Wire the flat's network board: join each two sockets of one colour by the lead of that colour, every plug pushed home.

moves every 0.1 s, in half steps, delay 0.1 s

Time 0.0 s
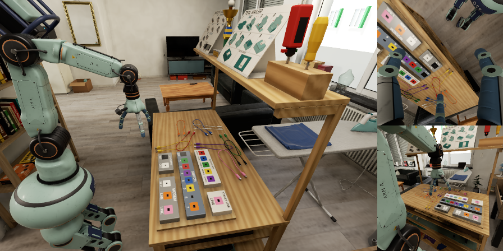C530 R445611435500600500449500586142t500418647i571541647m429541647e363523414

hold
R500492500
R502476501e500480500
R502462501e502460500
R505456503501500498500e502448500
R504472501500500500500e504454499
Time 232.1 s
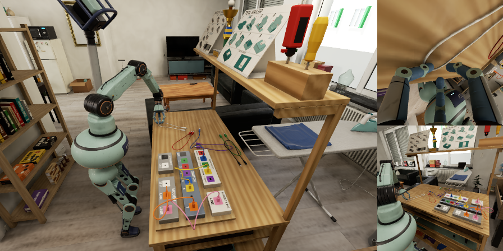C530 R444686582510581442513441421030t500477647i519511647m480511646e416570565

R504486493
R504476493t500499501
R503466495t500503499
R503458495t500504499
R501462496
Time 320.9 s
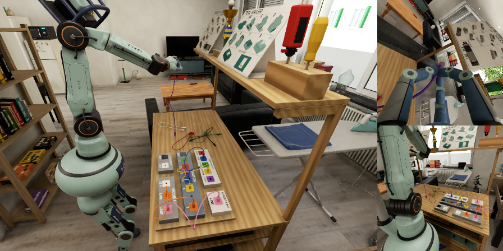C530 R484560536539520590583451474003t500488645i503502641m489507645e391512438

R427542478479504509500i493496496
R437548469476506512500i494497496
R450550460475508514500
R466550452473510515500
R478548450475512514500
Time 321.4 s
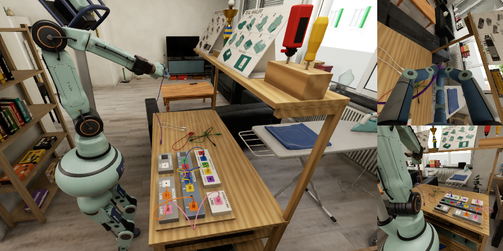C530 R468574525543545579587455478003t500488645i502502641m488507645e377513429

R490544449476512514500i495497497
R496542449476510514500
R500544449475510516500
R503546444473510518500
R508550437473510518500t500515491i496498498m517484486
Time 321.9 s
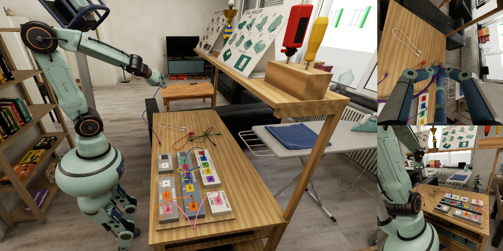C530 R468585511542564564590462479003t500488645i502502641m488507645e372513427

R511552434472508519500
R514552435472506519500
R516550435472506521500
R520550434472504521500
R521552433472502521500
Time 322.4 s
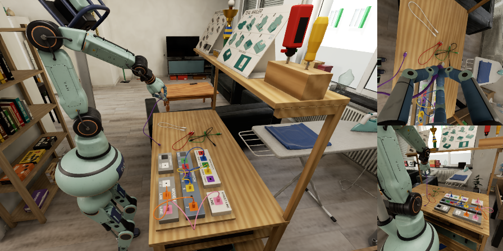C530 R471600493532584543595473482003t500488645i502502641m489507645e377512433

R522552435473500518500
R526550434473498518500t499516491i497499499m518484486
R528550436473496518500
R529550438475494518500
R531550437477490516500
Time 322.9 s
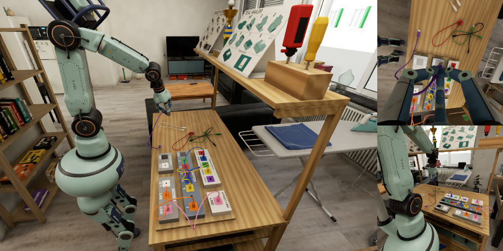C530 R478614474515596522599487489003t500488645i503502641m489507645e394513439

R533550439476488514500
R533550441476486514500
R535550440476484514500
R537550440478482511500
R536550442478480509500
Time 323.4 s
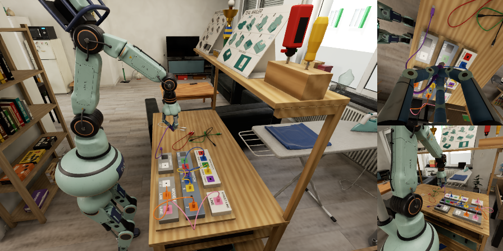C530 R487628457501600503600499505003t500488645i503502642m489507645e414517443

R534552443477478507500t499515491i498499499m517483486
R534554445479474507500
R534554445479470507500
R535556447481466505500
R533558449482464502500
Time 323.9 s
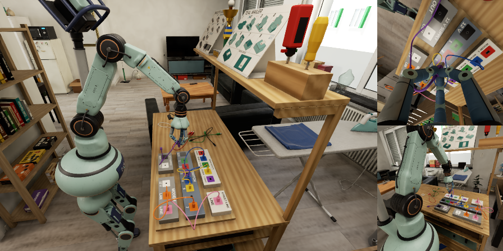C530 R496643441495598483595509530003t500488645i503502642m489507645e432525443

R532560452482462500500
R527562459484464500500
R523562466487468499500t499516491i499500500
R515554476491474498500
R509546484493480497500
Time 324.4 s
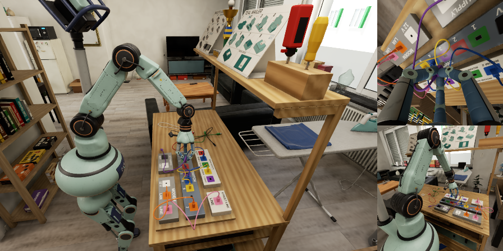C530 R504661430503595470581516557003t500488645i503502642m489507645e444534443

R504534493493488497500
R503524497496492499500t499510494i503502502m512487491
R501514498t499510494
R501508498t499511494m513487490
R500502500500500498500i495496496m513489492
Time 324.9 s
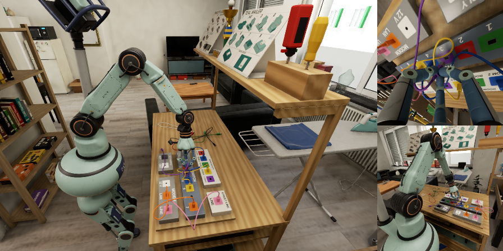C530 R504665428505595468578517561005t500488645i505504643m489507645e447537444

Rt500506497i499499498m508493495
Ri503501501m507491495
Rt500508496i502502501m509489493
Rt500506497i500499500m507492495
Ri499499499
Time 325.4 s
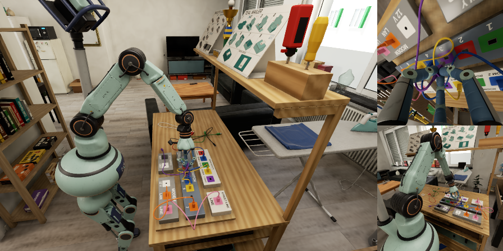C530 R504665429506594468578516561006t500487645i506503643m489508645e447537444

hold
R500504500501502498500
R500510500505504495500
R500512500504504493500
R498512500503504493500
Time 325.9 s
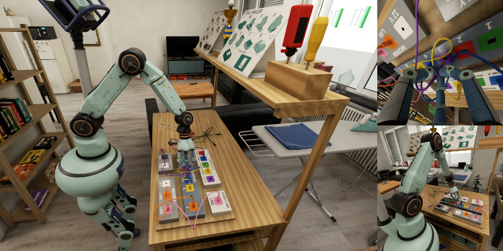C530 R504667429508595470579512560005t500487645i505503642m489508645e447537443

R499510502503504495500
R500510502503502495500
R500512500
R500512498
R500510500
